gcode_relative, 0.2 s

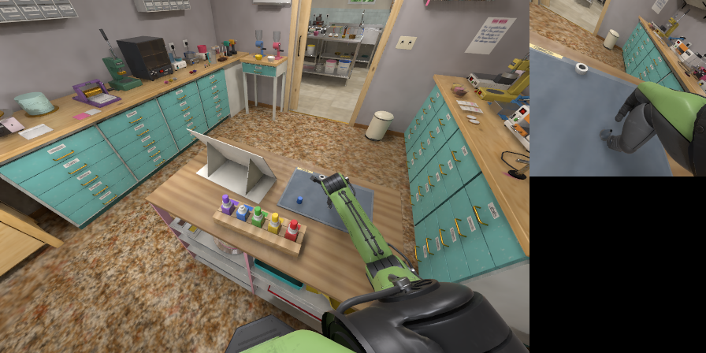R 491 -455 66, 0 0 -100, 40 -92 0, 16, tips 15 25 124, 15 69 125, 6 43 75, -10 40 66. Base. Head -17 46. Camera 128 -23 709, 66 -21 -72, -30 -95 0

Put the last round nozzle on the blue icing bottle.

G91 G1 X0.5 Y-1.2 Z-4.6 A0.0 B0.0 C0.5 S16.7
